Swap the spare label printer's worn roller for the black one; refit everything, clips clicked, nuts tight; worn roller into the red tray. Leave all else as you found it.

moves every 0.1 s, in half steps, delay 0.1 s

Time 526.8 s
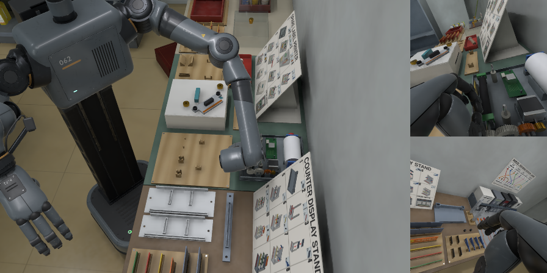C550 R414657332501600500565499424096t517487622i529606623m506607625r482607621e328664370 L528760436535594504516498401000t517461606i524449607m506455565r487458558e509668479

L500482500t500512503i502485502m500500507r500501505
Lt500509501i501489501m500499506r500500506
Lm500500504r500501505
Lt500501499
Lr500500501
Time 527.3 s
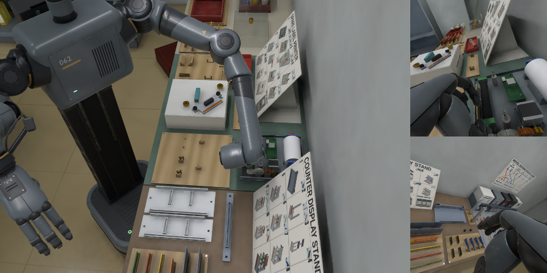C550 R414657332501600500565499424096t517487622i529606623m506607625r482607621e328664370 L528757436535594504516498401011t517473608i526434609m506457575r487460567e509667480

hold
Lt500503504i500496506m500500505
Lt499513512i501484514m500494522
Lt499527515i502469515m500470543
Lt500532510i503469508m500446542
Lt501525503i502478500m500446525
Lm500467505
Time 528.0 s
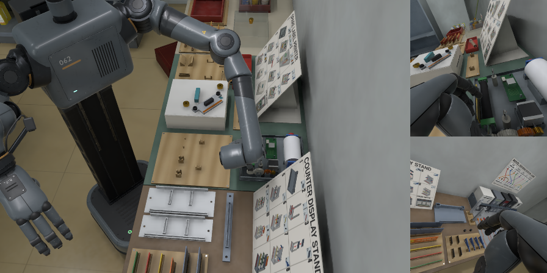C550 R414657332501600500565499424096t517487622i529606623m506607625r482607621e328664370 L528757436535594504516498401078t516503624i528400625m506417623r487460567e509667480

Lt500506499m500485500
hold
L500498500t500499500i500501500m500502500
L500478500t500493502i499507501m500510500
L499452502t500487502i499510501m500511500
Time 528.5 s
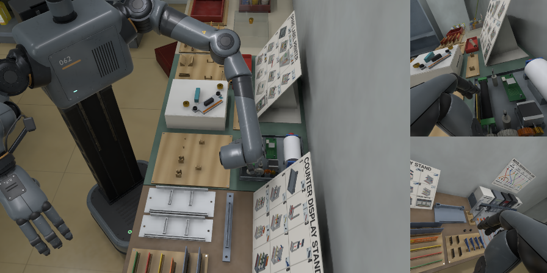C550 R414657332501600500565499424096t517487622i529606623m506607625r482607621e328664370 L528757436535594504516498401096t517512622i529398625m506396625r487460567e510666480

L493436514499496502500t500487501i499508499m500512500
L483432532498492503500m500511500
L470452562496486509500i500506499m500512500
L456476591495480514500t500496499i499510500m500512500
L451492610496478517500t500491500i499511500m500512500
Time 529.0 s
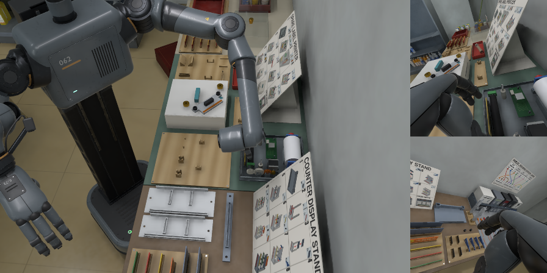C550 R414657332501600500565499424096t517487622i529606623m506607625r482607621e328664370 L523742445530595504523496403066t517497624i527412625m506415625r487460567e515657496

L448496614496476517500t500489500i499511500m500512500
L445496615496474517500t500491500i499512500m500506500
L445496615495474518500t500491500i499506500m500505500
L447496612495476518500t500490500i499505500
L447496612496476517500t500500499i500503499m500503499
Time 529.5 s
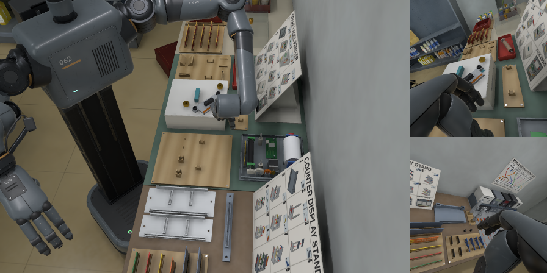C550 R414657332501600500565499424096t517487622i529606623m506607625r482607621e328664370 L509741475516599503544496410038t517483624i526428625m506429625r487460567e513649525

L447494612496476517500t500496499i500505499m500504499r500500498
L449494608494476515500t500496500i500501500m500501500r500501500
L456496591495480514500t500496500i500501500m500501500r500501500
L465498571496486512500t499500500i500499500m500498500r500500501
L482498541499492509500t500499500
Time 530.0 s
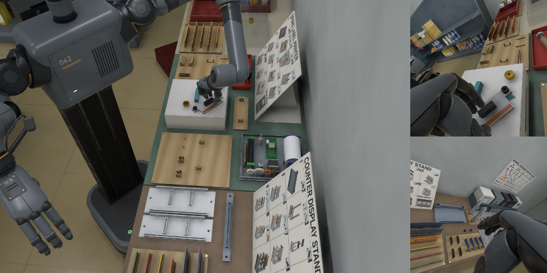C550 R414657333501600500565499424096t517487622i529606623m506607625r482607621e328664370 L495740502502600500561499421029t517477624i525431624m506432624r487460566e502636546

L494500515501496503500t500499500
hold
hold
L502522497
L503544492500498500500
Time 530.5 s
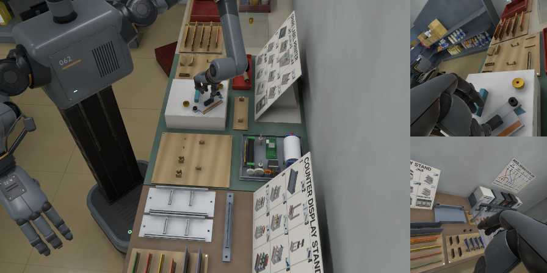C550 R414657332501600500565499424096t517487622i529606623m506607625r482607621e328664370 L494740506500600500564500423029t517476624i526431624m506430624r487460567e502636547

L503546495
L503536499
L500520500
hold
hold
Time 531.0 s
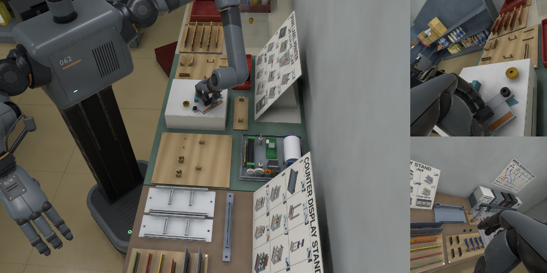C550 R415657332501600500565499424096t517487622i529606623m506607625r482607621e328664370 L494750505500600500564500423029t517476624i526431624m506430624r487460567e505641544

hold
Lt500497500i500502500m500502500
Lt500495500i500504500m500504500
Lm500504500
Lt500496500i500504500m500504500
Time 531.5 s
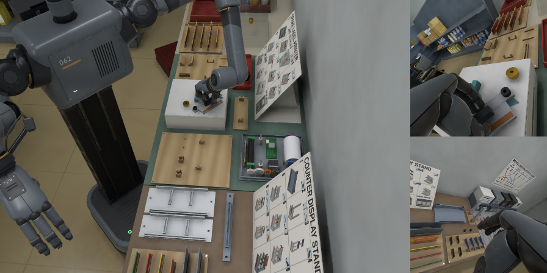C550 R415657332501600500565499424096t517487622i529606623m506607625r482607621e328664370 L494749505500600500564500423023t517473624i525433624m506433624r487460567e505641544

L500500500t500496500i500504500m500504500
Lt500496500i500504500m500504500
Lt500496500i500504500m500504500
Lt500496500i500504500m500505500
Lt500496500i500505500m500505500
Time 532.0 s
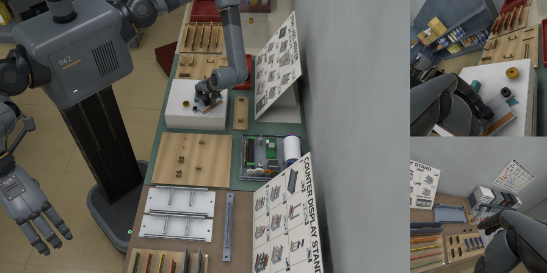C550 R414657332501600500565499424096t517487622i529606623m506607625r482607621e328664370 L494749505500600500564500423012t517467624i525439625m506439625r487460567e505641544

Lt500497499i500501499m500501499
Lt501489496i500504498m500503497r500500498
Lt502482493i499507497m500507496r500500497
L500496500t502482493i499509497r500500497
L500476500m500509497r500500497
L505458493500504500500i499510497r500500497
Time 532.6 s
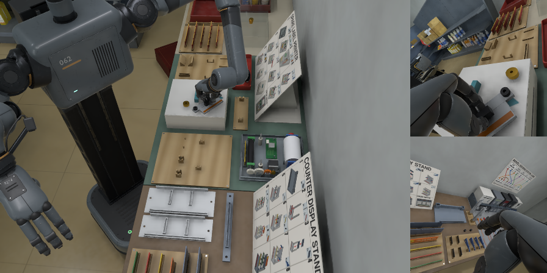C550 R415657332501600500565499424096t517487622i529606623m506607625r482607621e328664370 L494748505500600500564500423008t517465623i525439624m506440624r487460563e504640544

L527462465500526500500r500500497
L553476434500548500500t502484494r500500497e530520453
L570490412502564501500e543532428
L576498404502572501500r500499497
L576502401500578500500
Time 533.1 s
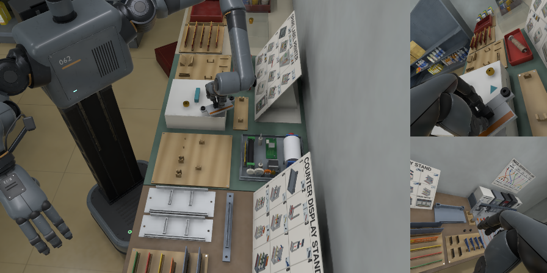C550 R415657332501600500565499424096t517487622i529606623m506607625r482607621e328664370 L508742488499600500525501403008t517465623i525440624m506440624r487460559e511645532

L574500403498586499500
L571498408498594499500r500499499
L569498411498598499500
L565500416498602499500e506490463
L561500426499606497500
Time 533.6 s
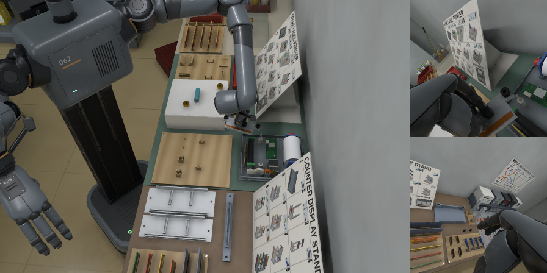C550 R414657332501600500565499424096t517487622i529606623m506607625r482607621e328664370 L527742463499600500443500418008t517465623i525440624m506440624r487458557e515647517

L550500438499606497500
L541500451498606499500
L529502464497602501500
L520508475498592499500
L512526486498562499500
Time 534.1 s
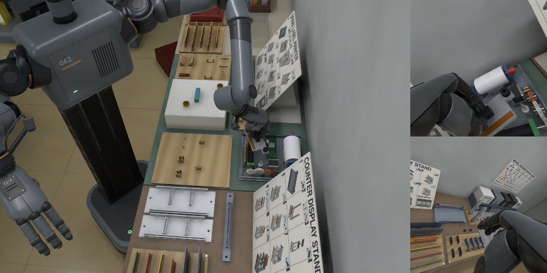C550 R414657333501600500565499424096t517487622i529606623m506607625r482607621e328664370 L537743451500600501400500497008t517465623i525440624m506440624r487458557e514643523

L505540493498528499500
L499532497499508502500
hold
hold
L499498502498500499500
